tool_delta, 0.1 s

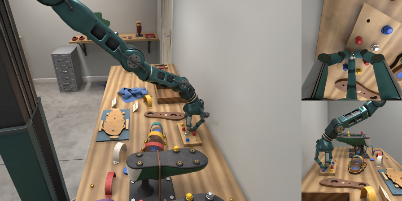R 195 621 875, 0 100 0, -100 0 4, 14, tips 0 -16 152, 14 8 153, -13 7 153. Camera 654, -1 47 88, 100 2 0

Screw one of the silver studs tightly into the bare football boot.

R500500501500500500486t500498500i499500500m502499500
